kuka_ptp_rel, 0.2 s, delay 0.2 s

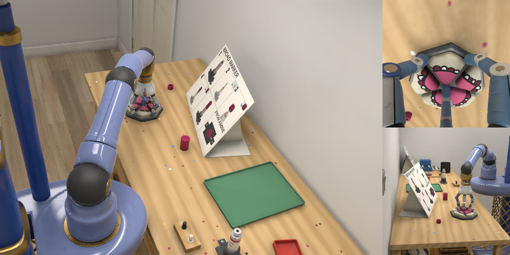R joints -59 65 -2 47 1 69 -76, 398 537 36, 1 -1 -100, -69 73 -1, 71, tips 0 -42 146, 37 21 146, -40 23 147. Torso joints 499. Base. Camera -51 -707 1053, 37 67 -64, 91 -40 10

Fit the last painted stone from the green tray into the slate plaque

PTP_REL {A1 0.07, A2 -2.09, A3 0.34, A4 -4.75, A5 -0.36, A6 6.86, A7 0.22}
GRIP(82.4)
SET_middle({middle_x 1.4, middle_y -1.1, middle_z 0.0})
